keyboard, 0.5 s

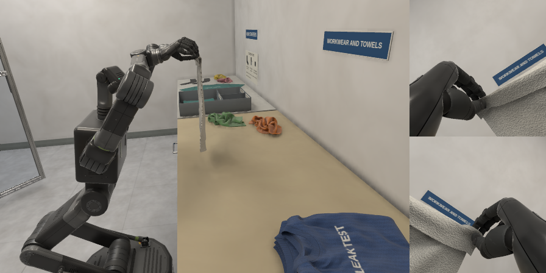R -50 117 1182, 86 50 9, 50 -87 6, 0, tips 15 46 121, 20 62 126, 4 59 126, -13 53 122, -27 54 110. L -54 117 1433, 87 50 -6, -50 87 3, 0, tips 15 -39 125, 21 -54 126, 5 -54 126, -12 -47 121, -28 -49 109. Base. Camera 1458, -2 37 93, 100 6 0

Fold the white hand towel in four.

L> s1
